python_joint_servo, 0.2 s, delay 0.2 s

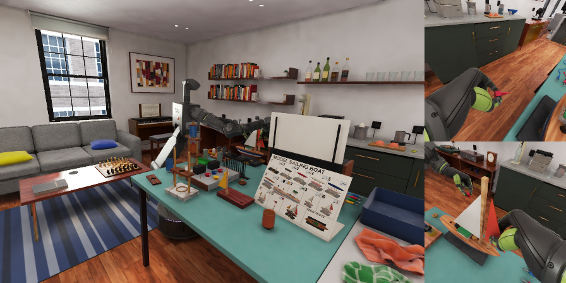R joints 52 59 -8 50 87 -100 -36, 491 -531 1016, -17 39 -90, 91 42 1, 0, tips 16 41 124, 20 53 123, 6 51 122, -10 40 66, -22 39 60. L joints 73 -7 -84 54 59 -34 72, 592 -254 945, -13 -65 -75, -98 17 2, 3, tips 16 -35 124, 16 -60 125, 7 -45 62, -10 -42 56, -22 -42 51. Torso joints 444. Base. Camera -665 -1810 1404, 47 85 -24, 88 -47 3
right.servo_j([0.908, 1.023, -0.142, 0.877, 1.514, -1.744, -0.624])
right.gripper.move(0.000)
right.move_thumb(0.016, 0.041, 0.124)
right.move_index(0.020, 0.053, 0.123)
right.move_middle(0.006, 0.051, 0.122)
right.move_ring(-0.010, 0.040, 0.066)
right.move_little(-0.022, 0.039, 0.060)
left.servo_j([1.278, -0.118, -1.463, 0.946, 1.026, -0.598, 1.263])
left.gripper.move(0.003)
left.move_thumb(0.016, -0.035, 0.124)
left.move_index(0.016, -0.060, 0.125)
left.move_middle(0.007, -0.045, 0.062)
left.move_ring(-0.010, -0.042, 0.056)
left.move_little(-0.022, -0.042, 0.051)
torso.move(0.444)
base.move(0.000, 0.000, 0.000)

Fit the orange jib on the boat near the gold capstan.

right.servo_j([0.897, 1.020, -0.138, 0.873, 1.515, -1.737, -0.633])
right.move_thumb(0.017, 0.059, 0.117)
right.move_index(0.020, 0.045, 0.120)
right.move_middle(0.005, 0.043, 0.117)
right.move_little(-0.021, 0.039, 0.060)
left.servo_j([1.279, -0.118, -1.463, 0.946, 1.025, -0.598, 1.264])
left.gripper.move(0.000)
left.move_thumb(0.016, -0.047, 0.120)
left.move_index(0.018, -0.049, 0.121)
left.move_ring(-0.010, -0.042, 0.057)
left.move_little(-0.021, -0.041, 0.051)
